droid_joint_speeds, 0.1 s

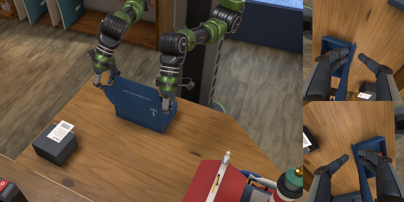R joints -16 11 99 -20 -75 -151, 578 -119 178, 0 0 -100, -97 25 0, 22, tips 0 -20 145, 12 19 146, -12 19 146. L joints -14 10 100 -18 -74 -153, 576 136 178, 0 0 -100, 97 24 0, 22, tips 0 20 145, 12 -19 147, -12 -19 147. Torso joints 781. Base. Camera 1255 443 1014, -59 -33 -73, -46 89 -2

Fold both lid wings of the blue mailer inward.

[0.00, 0.00, -0.02, 0.00, 0.02, 0.00, 0.89, 0.000, 0.000, 0.000, 0.000, 0.000, 0.000, 0.000, 0.000, 0.000, 0.00, 0.00, -0.03, 0.00, 0.03, 0.01, 0.90, 0.000, 0.000, 0.000, 0.000, 0.000, 0.000, 0.000, 0.000, 0.000, 0.000, 0.000, 0.000, 0.00]
